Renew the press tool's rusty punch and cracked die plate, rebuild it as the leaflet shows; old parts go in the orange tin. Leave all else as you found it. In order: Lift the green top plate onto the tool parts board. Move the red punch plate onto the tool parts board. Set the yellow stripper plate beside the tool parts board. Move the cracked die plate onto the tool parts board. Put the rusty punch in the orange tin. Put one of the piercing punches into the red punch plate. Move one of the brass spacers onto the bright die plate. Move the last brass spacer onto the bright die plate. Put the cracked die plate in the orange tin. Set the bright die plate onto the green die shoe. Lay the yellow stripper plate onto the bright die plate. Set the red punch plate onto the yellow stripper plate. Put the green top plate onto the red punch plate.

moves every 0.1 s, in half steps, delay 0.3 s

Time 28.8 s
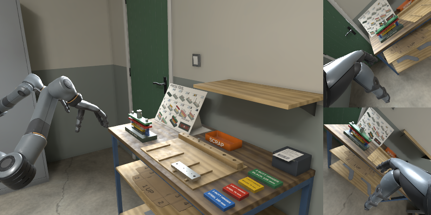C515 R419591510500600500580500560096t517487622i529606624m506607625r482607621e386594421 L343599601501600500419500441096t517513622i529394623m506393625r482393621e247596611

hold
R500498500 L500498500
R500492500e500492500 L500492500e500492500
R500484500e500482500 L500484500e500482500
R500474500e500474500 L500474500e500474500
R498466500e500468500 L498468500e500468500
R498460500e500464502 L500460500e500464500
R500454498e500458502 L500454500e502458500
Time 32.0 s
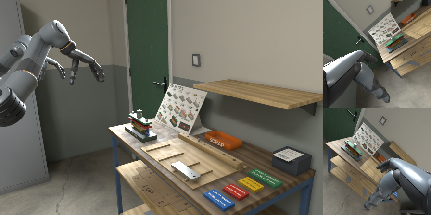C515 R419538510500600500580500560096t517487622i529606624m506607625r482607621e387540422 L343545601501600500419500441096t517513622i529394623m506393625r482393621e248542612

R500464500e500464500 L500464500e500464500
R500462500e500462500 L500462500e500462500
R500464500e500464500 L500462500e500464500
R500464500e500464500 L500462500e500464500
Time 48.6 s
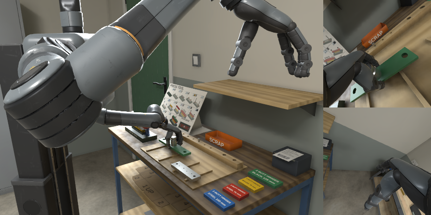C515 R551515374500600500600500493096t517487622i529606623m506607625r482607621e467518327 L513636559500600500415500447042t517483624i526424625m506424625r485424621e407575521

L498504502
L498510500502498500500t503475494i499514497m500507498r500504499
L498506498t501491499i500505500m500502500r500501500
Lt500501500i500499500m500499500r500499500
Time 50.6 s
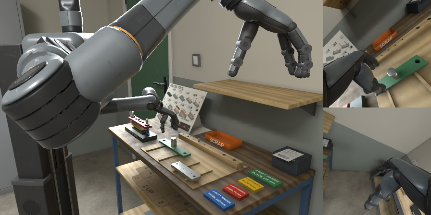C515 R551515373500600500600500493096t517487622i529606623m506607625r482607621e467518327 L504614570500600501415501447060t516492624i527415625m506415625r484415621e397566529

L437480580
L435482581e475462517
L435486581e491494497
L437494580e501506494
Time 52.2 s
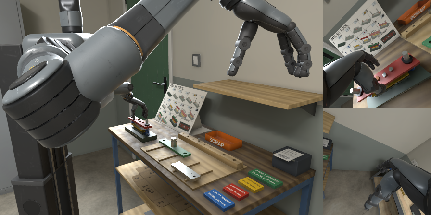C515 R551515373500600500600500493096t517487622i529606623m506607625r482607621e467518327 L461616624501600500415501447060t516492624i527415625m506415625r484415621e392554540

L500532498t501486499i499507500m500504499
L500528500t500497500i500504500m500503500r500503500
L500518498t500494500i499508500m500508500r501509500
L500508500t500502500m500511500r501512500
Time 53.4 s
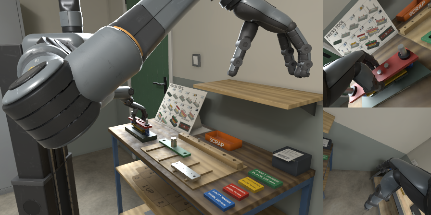C515 R551515373500600500600500493096t517487622i529606623m506607625r482607621e467518327 L461623624501600500415501447042t517483623i526424625m506424624r485424621e394557539

L502454500
L504436499
L502424498
L500422498
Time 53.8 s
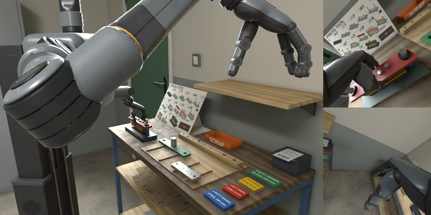C515 R551515374500600500600500493096t517487622i529606623m506607625r482607621e467518327 L461621624501600500415500447042t516483624i526425625m506424625r485424621e392555539

L501428496e492492499
L503432491e501508492
L511442474
L521462445e491510471
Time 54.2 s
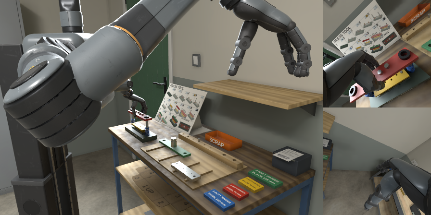C515 R551515374500600500600500493096t517487622i529606623m506607625r482607621e467518327 L461607624501600500415501447042t516483624i526425625m506424625r485424621e390552539

L528480420e501534449
L536490406e503540440
L539496400
L538504398e487510450
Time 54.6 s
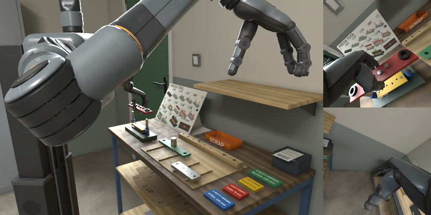C515 R551515374500600500600500493096t517487622i529606623m506607625r482607621e467518327 L464599616501600500415500447042t516483624i526425625m506424625r485424621e389556532

L539510400e489508449
L537516400e498514445
L537520402
L537526404
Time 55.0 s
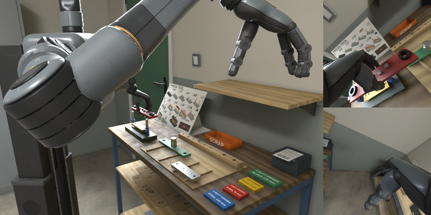C515 R551515374500600500600500493096t517487622i529606623m506607625r482607621e467518327 L472601595500600500415500447042t516483624i526425625m506424625r485424621e388561520

L536532406
L535540410e500502457
L533548413t504466491i499519496m500510497e487488484
L529552415498502500500e484484499
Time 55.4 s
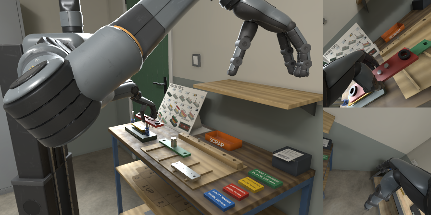C515 R551515374500600500600500493096t517487622i529606623m506607625r482607621e467518327 L480608574500600500415500447042t516483624i526425625m506424625r485424621e390565505

L526550420e489488506
L525550426e492492514
L520548443e498498521
L510544468e500500524
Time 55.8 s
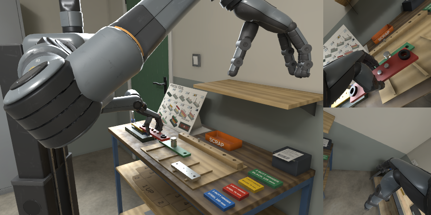C515 R551515374500600500600500493096t517487622i529606623m506607625r482607621e467518327 L488620556500600500415500447042t517483624i526425625m506424625r485424621e388563503

L502530487e500500520
L498510498e500498512
Le499498504
hold
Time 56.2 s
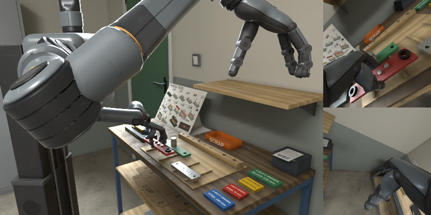C515 R551515373500600500600500493096t517487622i529606623m506607625r482607621e467518327 L491631546500600500415500447042t517483624i526424625m506424625r485424621e388563507

hold
hold
hold
hold
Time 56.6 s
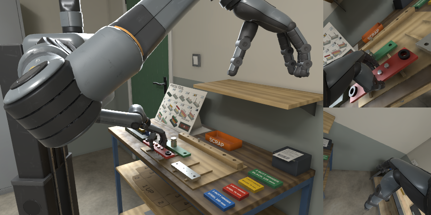C515 R551515374500600500600500493096t517487622i529606623m506607625r482607621e467518327 L491633546500600499415500447042t517483624i526424625m506424625r485424621e388563507

L498490500
hold
hold
hold
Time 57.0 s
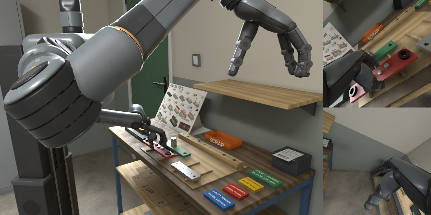C515 R551515374500600500600500493096t517487622i529606623m506607625r482607621e467518327 L491632546500600499415500447042t517483624i526424625m506424625r485424621e388563508

L500500498e500498510
L500510500e499496518
L498516500500502500500e502498520
L498516498e501498516
L498514498e501498516
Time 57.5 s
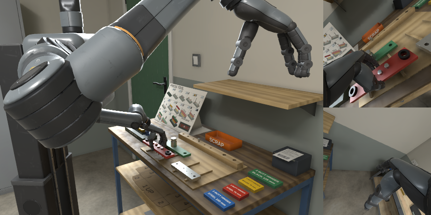C515 R551515374500600500600500493096t517487622i529606623m506607625r482607621e467518327 L491633546500600499415500447042t517483624i526425625m506424625r485424621e388563509

L500516498t502474494i499515497m500508498r500503499e501498516
L500510498t500491499i500505499m500503499r500501500e501498516
L498506498500500500500t500501500i500499500m500499500r500499500e497494517
Lt500501500i500499500m500499500r500498500e497494517
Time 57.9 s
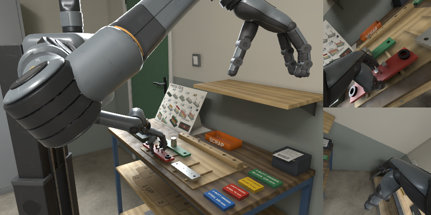C515 R551515374500600500600500493096t517487622i529606623m506607625r482607621e467518327 L491638546500600499415500448042t517483624i526425625m506424625r485424621e388563513

L498500500i500499500m500499500
L496484499t500501500i500498500m500498500r500498500e492490514
L498466498t500504500i500495500m500495500r500495500
L498452498t500510499i501490499m500489499r499491500
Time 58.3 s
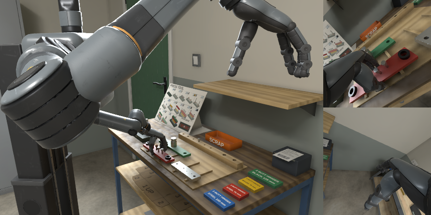C515 R551515373500600500600500493096t517487622i529606623m506607625r482607621e467518327 L492639546501600500415500448046t517485624i526423625m506423625r485423621e388562516

L498446502t500507500i501493500m500493500r499493500
L496444511t500503500i500497500m500497500
L492444522
L480452548
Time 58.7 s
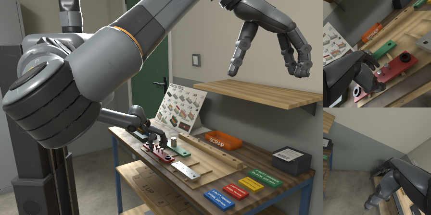C515 R551515373500600500600500493096t517487622i529606623m506607625r482607621e467518327 L491631546501600500415500448059t517491624i527416625m506415625r484416621e385558519

L471462574t500499500
L465466588
L464466592
L464466594500498500500e488448533
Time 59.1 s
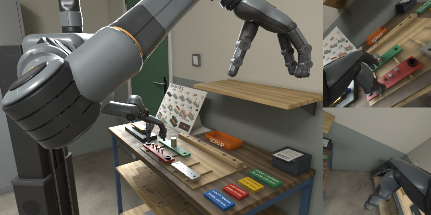C515 R551515373500600500600500493096t517487622i529606623m506607625r482607621e467518327 L488620554500600500414500448061t517492624i527415625m506415625r484414621e381550526

L464466596e492474510
L464466594e496492499
L462470594e498496502
L463478596502498500500e505506505
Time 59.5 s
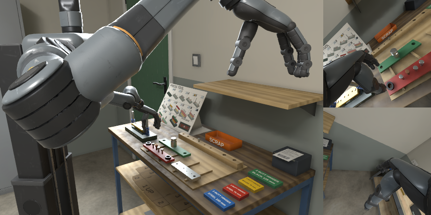C515 R551515374500600500600500493096t517487622i529606623m506607625r482607621e467518327 L481612574501600499415500448060t517492624i527415625m506415625r484414621e378539533

L463488598e513524504
L463494596e523540502
L465502590e531550503
L473524574e537558501
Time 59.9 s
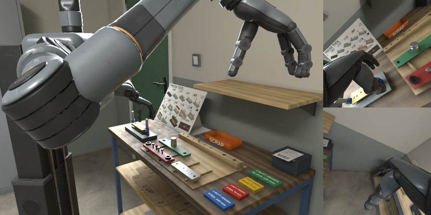C515 R551515373500600500600500493096t517487622i529606623m506607625r482607621e467518327 L472606594501600500415501447060t517492624i527415625m506415625r484414621e379541534

L478550561502500502500e543560500
L479570555e540546509
L479576553
L482564544
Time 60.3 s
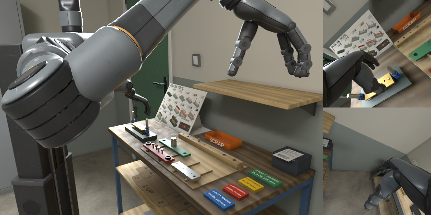C515 R551515373500600500600500493096t517487622i529606623m506607625r482607621e467518327 L466610612501600500415501447060t517492624i527415625m506415625r484414621e387552535

L487546531
L492524514
L498506502
hold
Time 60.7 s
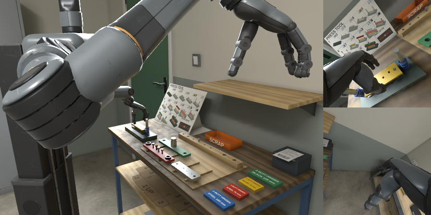C515 R551515374500600500600500493096t517487622i529606623m506607625r482607621e467518327 L462624623501600500415501447060t517492624i527415625m506415625r484414621e394556539

hold
hold
hold
L500502502
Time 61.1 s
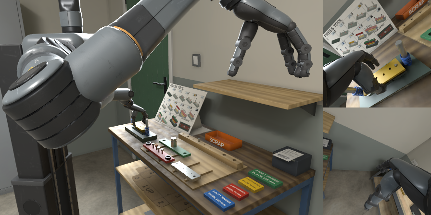C515 R551515373500600500600500493096t517487622i529606623m506607625r482607621e467518327 L461626624501600501415501447060t517492624i527415625m506415625r484414621e394557539

hold
hold
L500500500
hold
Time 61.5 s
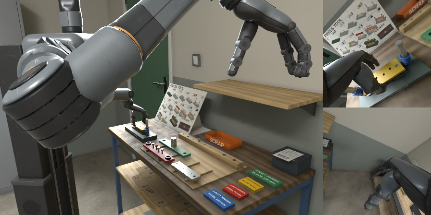C515 R551515373500600500600500493096t517487622i529606623m506607625r482607621e467518327 L461627624501600500415501447060t517492624i527415625m506415625r484414621e394557540

hold
L500514500m500501500r500502500
L500526500t500492500i500504500m500503500r501506500
L500522500t500498500i500501500r500502500
L500510500t500494500i499506500m500507500r501506500
Lt500491500i499510500m500512500r501509500
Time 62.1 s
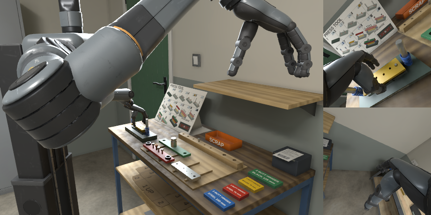C515 R551515373500600500600500493096t517487622i529606623m506607625r482607621e467518327 L461629624501600500415501447060t517492624i527415625m506415625r484415621e395558540

Lt500489500i499511500m500512500r501511500
Lt500495500i500505500m500502500r500505500
Lt501493499i500504499m500503499r500502500
Lt502479496i499510498m500506498r500503499
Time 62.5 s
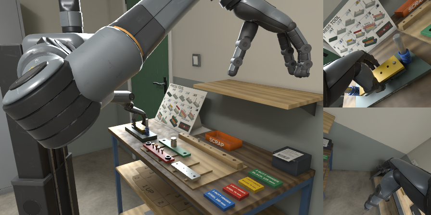C515 R551515373500600500600500493096t517487622i529606624m506607625r482607621e467518327 L461631624501600500415501447045t517484624i526423625m506423625r485423621e396558540

Lt503468491i499517496m500510497r500505499
Lt503467491i499517496
Lt503466490i498520495m500513496
hold
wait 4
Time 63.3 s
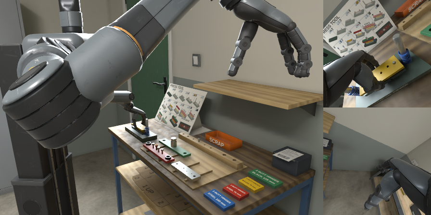C515 R551515374500600500600500493096t517487622i529606623m506607625r482607621e467518327 L461631624501600500415501447042t517483624i526425625m506424625r485424621e396558540

L500498500
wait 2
L500480500
L500460500
L500432500
L502414498
L505400495
L511400494e488484500
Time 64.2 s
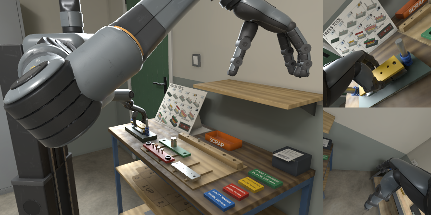C515 R551515374500600500600500493096t517487622i529606623m506607625r482607621e467518327 L461624624501600500415501447042t517483624i526425625m506424625r485424621e393556540

L519422493e503506495
L528452487e510512498
L549482477e515514503
L569502467e521520506
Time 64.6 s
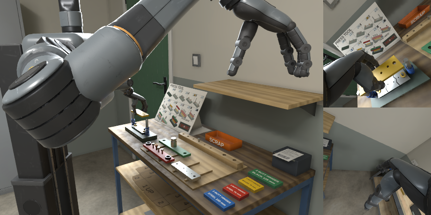C515 R551515374500600500600500493096t517487622i529606623m506607625r482607621e467518327 L463605623501600501415501447042t517483624i526425625m506424625r485424621e390553539

L584512460
L590516457500500500500
L592524457
L590532457
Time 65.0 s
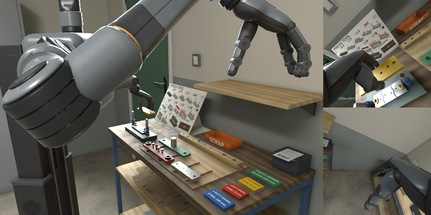C515 R551515374500600500600500493096t517487622i529606623m506607625r482607621e467518327 L477604617501600500415501447042t517483624i526425625m506424625r485424621e395557540

L586534458
L586536458
L586536458
L586536458
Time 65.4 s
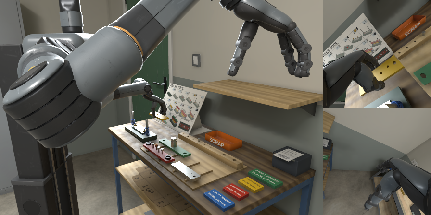C515 R551515374500600500600500493096t517487622i529606623m506607625r482607621e467518327 L497612608500600500415500447042t517483624i526425625m506424625r485424621e405565541

L584534458
L584534458
L584534460
L579534463
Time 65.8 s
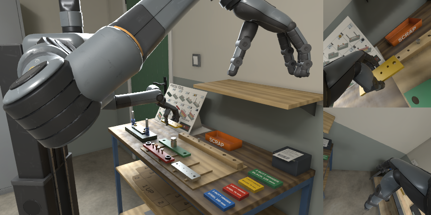C515 R551515374500600500600500493096t517487622i529606623m506607625r482607621e467518327 L515621599500600499415500447042t517483624i526425625m506424625r485424621e418572540

L556532472
L533530482
L513516492
L502502498
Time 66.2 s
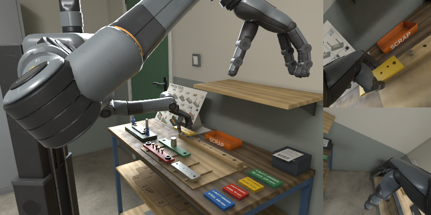C515 R551515374500600500600500493096t517487622i529606623m506607625r482607621e467518327 L532629591500600499415500447042t517483624i526425625m506424625r485424621e432577538

hold
hold
hold
hold
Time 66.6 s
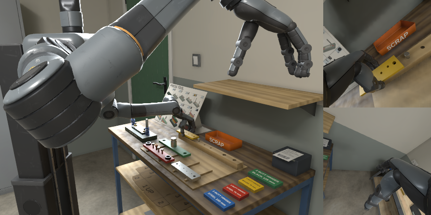C515 R551515374500600500600500493096t517487622i529606623m506607625r482607621e467518327 L533632590500600499415500447042t517483624i526425625m506424625r485424621e434578537

L500502498502502500500
L500514498t502474494i499515497m500509498r500504499
L498512498t500491499i500505499m500503499r500501500
L500502500t500501500i500499500m500499500r500499500
Lt500501500i500499500m500499500r500499500
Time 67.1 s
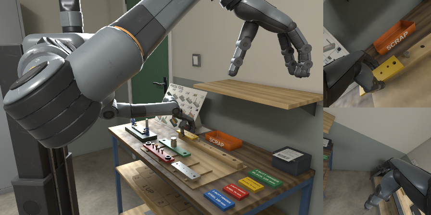C515 R551515374500600500600500493096t517487622i529606623m506607625r482607621e467518327 L534634590501600500415501448042t517483624i526425625m506424625r485424621e434578537

L498498500
L498482500t500500499i500499500m500499500r500499500
L496464501t500504500i500496500m500495500r500496500
L485452505t500509500i501490500m500490500r499491500
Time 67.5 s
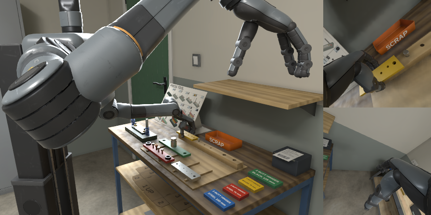C515 R551515373500600500600500493096t517487622i529606623m506607625r482607621e467518327 L534634590501600500415501448046t517486624i526423625m506423625r485423621e434578537

L468450512t500507500i501492500m500493500r499493500
L445456524t500504500i500496500
L425464536t500500499
L416466540498500500500t500499500
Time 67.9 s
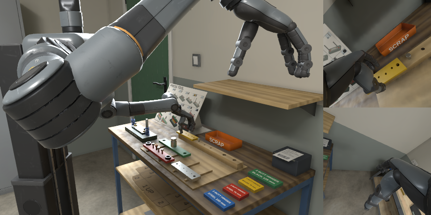C515 R551515373500600500600500493096t517487622i529606623m506607625r482607621e467518327 L530625592501600501415501448061t517492624i527415625m506415625r484416621e430576538

L412466540m500500499
L412466540
L412466540
L414466540
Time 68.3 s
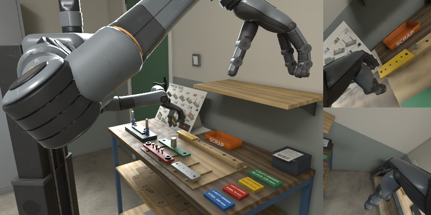C515 R551515374500600500600500493096t517487622i529606623m506607625r482607621e467518327 L513617600501600500415501448061t517492623i527415625m506415625r484415621e416571540

L414468540
L412470542
L414474540500498500500
L423490536
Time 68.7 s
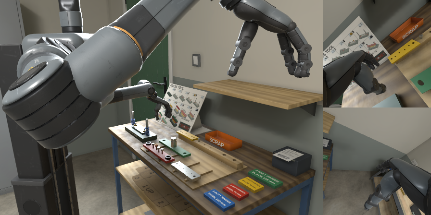C515 R551515373500600500600500493096t517487622i529606623m506607625r482607621e467518327 L494609609501600501415501448060t517492624i527415625m506415624r484415621e403563541

L434510530
L442540527
L448566526
L448578526
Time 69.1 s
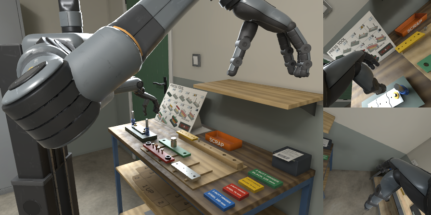C515 R551515373500600500600500493096t517487622i529606623m506607625r482607621e467518327 L477607617501600501415501447060t517492624i527415625m506415624r484415621e395557540

L449576523
L457562518
L470542512
L485520507
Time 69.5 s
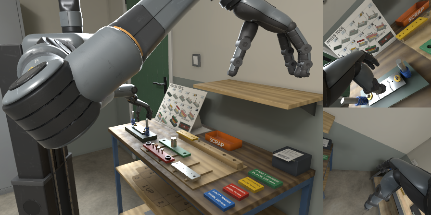C515 R551515373500600500600500493096t517487622i529606623m506607625r482607621e467518327 L465622622501600501415501447060t517492624i527415625m506415624r484415621e395558538

L494506501
L500500500
hold
hold
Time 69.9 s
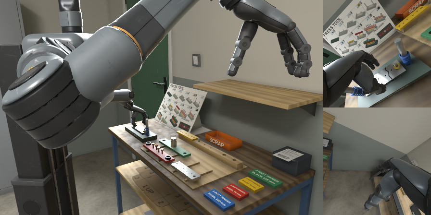C515 R551515373500600500600500493096t517487622i529606623m506607625r482607621e467518327 L461628624501600501415501447060t517492624i527415625m506415624r484415621e396559538

hold
L500512500t500499500r500502500
L500526500498500500500t500491500i500504500m500503500
L500530500t500498500i500502500m500502500
L500526500t500494500i500503500m500502500r500504500
L500516500t501485498i499509499m500506499r501506500
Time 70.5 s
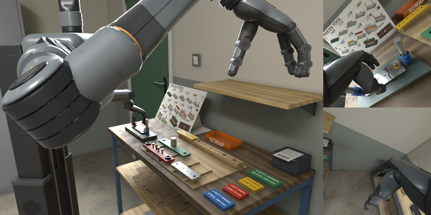C515 R551515373500600500600500493096t517487622i529606623m506607625r482607621e467518327 L461630624501600501415501447060t517491624i527415625m506415624r484416621e397560539

L500508500t500496500i500505500m500505500r500504500
Lt500502500i499508500m500509501r500505500
L502500500t500498500i500502500m500501501r500505500
Lt501484498i499508499m500501500
